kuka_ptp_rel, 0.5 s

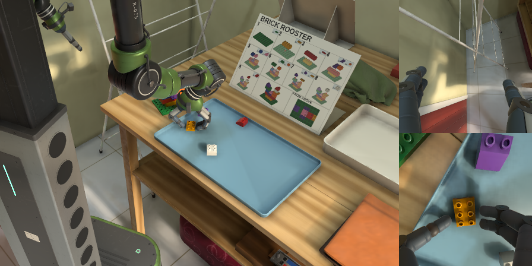R joints 19 -5 76 29 -94 50, 365 -268 6, 1 -5 -100, 29 -96 5, 42, tips 0 -30 129, 12 29 130, -12 28 130. L joints 18 -12 110 29 -92 27, 488 281 193, 66 10 -74, -42 -78 -47, 126, tips 0 75 145, 12 -74 147, -12 -74 147. Torso joints 816. Base. Camera -657 -661 951, 71 25 -66, 36 -93 4

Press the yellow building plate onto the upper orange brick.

R: PTP_REL {A1 0.01, A2 -0.02, A3 0.07, A4 -0.01, A5 -0.07, A6 0.03}
R: GRIP(32.6)
R: SET_thumb({thumb_x 0.0, thumb_y 4.5, thumb_z 0.0})
R: SET_index({index_x 0.0, index_y -5.2, index_z -0.1})
R: SET_middle({middle_x 0.0, middle_y -5.3, middle_z -0.1})
L: PTP_REL {A1 -0.06, A2 0.09, A3 -0.08, A4 -0.02, A5 0.00, A6 0.06}
